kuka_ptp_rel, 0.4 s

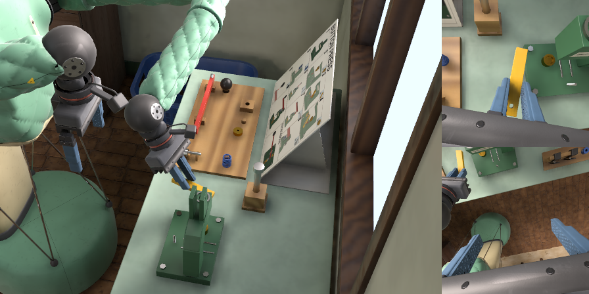R joints 8 120 16 119 128 -95 33, 504 -466 371, 0 0 -100, 0 -100 0, 110. L joints 100 3 -95 106 -113 83 89, 652 -291 95, 50 -13 -86, -27 -96 -2, 19. Torso joints 508. Base. Camera 870 -1140 1122, -11 69 -72, 98 19 3

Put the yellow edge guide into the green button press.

R: PTP_REL {A1 -0.19, A2 0.24, A3 0.19, A4 0.02, A5 0.13, A6 0.11, A7 0.09}
L: PTP_REL {A1 -0.83, A2 -11.02, A3 -1.08, A4 -11.51, A5 -2.19, A6 5.62, A7 11.25}
L: GRIP(0.0)
